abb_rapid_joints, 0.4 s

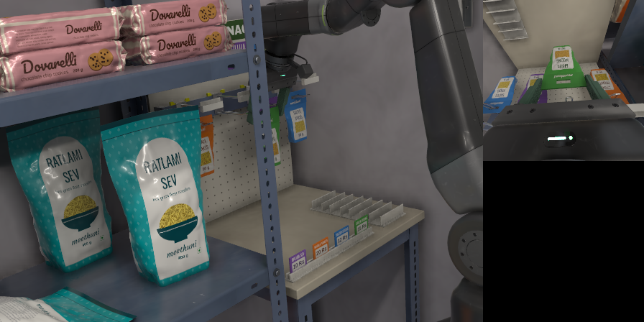R joints -16 26 66 2 66 -4, 634 108 290, 35 13 -93, -35 94 0, 83. Torso joints 332. Base. Camera -539 658 547, 89 -36 -27, -40 -91 -10
MoveAbsJ [-16.5,25.5,66.5,1.5,66.4,-4.3], vmax, fine, tool0;
g_MoveTo 83.2;
Set_torso [332.3];
Set_base [0.0,0.0,0.0];

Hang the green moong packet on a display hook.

MoveAbsJ [-17.7,29.1,60.4,1.2,68.7,-3.0], vmax, fine, tool0;
g_MoveTo 81.6;
Set_base [-0.1,0.0,0.0];
